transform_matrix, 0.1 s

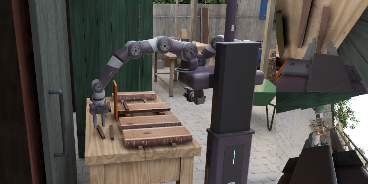R 481 -5 78, 100 1 0, 0 0 100, 46. L 42 705 50, 0 0 -100, -9 100 0, 36. Base. Camera -1397 849 630, 93 -24 -26, -25 -97 0
right matrix: -0.009 0.001 1.000 0.481 1.000 0.004 0.009 -0.005 -0.004 1.000 -0.001 0.078; gripper: 0.046
left matrix: -0.996 -0.087 0.004 0.042 -0.087 0.996 -0.003 0.705 -0.004 -0.004 -1.000 0.050; gripper: 0.036
base: 0.000 0.000 0.000

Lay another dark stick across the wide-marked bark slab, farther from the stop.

left matrix: -0.996 -0.087 0.004 0.040 -0.087 0.996 -0.004 0.702 -0.004 -0.004 -1.000 0.041
